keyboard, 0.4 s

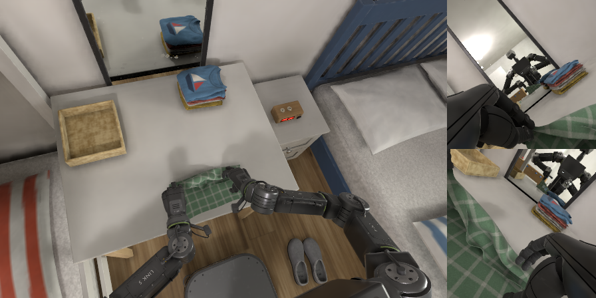R 154 901 263, -15 99 4, -39 -10 92, 39, tips 13 14 105, 20 66 105, 5 65 105, -8 34 56, -17 33 50. L -20 846 223, -9 78 61, 21 62 -76, 0, tips 12 -33 105, 21 -41 105, 4 -39 105, -9 -36 47, -19 -35 43. Base. Camera 1748, 14 91 39, 99 -15 0

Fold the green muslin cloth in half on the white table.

R> d2 f1 w1 k1 l1
